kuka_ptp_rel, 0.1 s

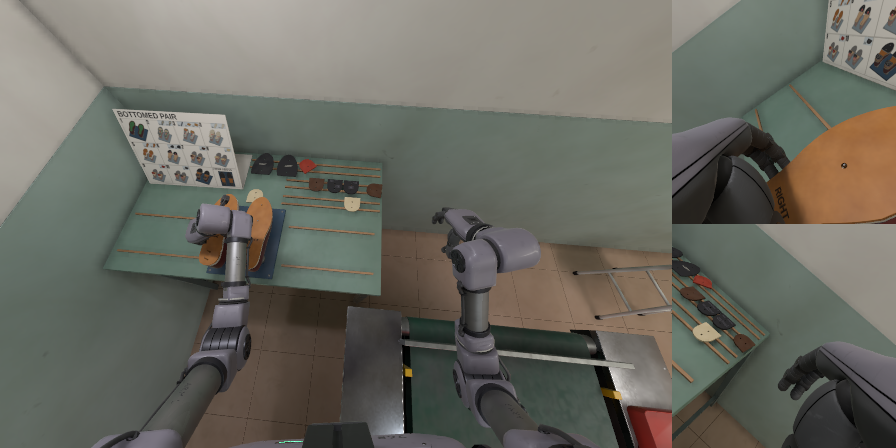R joints 1 16 134 13 -97 11, 430 -310 1057, 0 0 -100, 100 0 0, 71, tips 15 4 125, 24 89 125, 5 89 125, -11 40 66, -27 38 59. L joints 17 5 82 -31 -91 80, 509 408 928, 5 -1 -100, -12 -99 1, 58, tips 14 -10 124, 24 -85 125, 5 -83 126, -12 -43 56, -28 -40 51. Torso joints 563. Base. Camera 218 -2 1652, 39 -2 -92, -4 -100 0

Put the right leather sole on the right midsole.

L: PTP_REL {A1 0.18, A2 0.00, A3 -0.29, A4 0.00, A5 0.10, A6 0.05}
L: GRIP(43.4)
L: SET_thumb({thumb_x -2.1, thumb_y 19.8, thumb_z 8.9})
L: SET_index({index_x 1.0, index_y -12.0, index_z 3.0})
L: SET_middle({middle_x 0.0, middle_y -10.0, middle_z 2.7})
